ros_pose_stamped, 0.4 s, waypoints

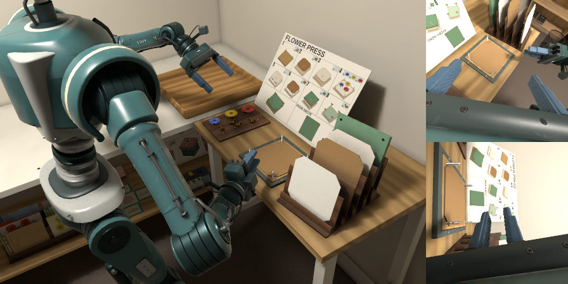R 393 -227 117, 92 39 6, -14 19 97, 22. L 457 -8 264, 24 -76 -61, -95 -30 0, 110. Base. Camera -161 -834 793, 46 66 -60, 78 -62 -9
right_pose: {position: {x: 0.3930, y: -0.2270, z: 0.1171}, orientation: {x: 0.310, y: 0.612, z: 0.558, w: 0.468}}
right_gripper: {position: 0.0219}
left_pose: {position: {x: 0.4574, y: -0.0077, z: 0.2644}, orientation: {x: 0.724, y: -0.529, z: 0.358, w: 0.261}}
left_gripper: {position: 0.1100}
base: {forward: 0.0000, left: 0.0000, turn_left: 0.000}

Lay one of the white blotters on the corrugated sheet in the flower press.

right_pose: {position: {x: 0.3845, y: -0.2691, z: 0.1513}, orientation: {x: 0.078, y: 0.699, z: 0.578, w: 0.413}}
left_pose: {position: {x: 0.4576, y: -0.0077, z: 0.2641}, orientation: {x: 0.724, y: -0.529, z: 0.358, w: 0.261}}
base: {forward: -0.0003, left: 0.0000, turn_left: 0.000}
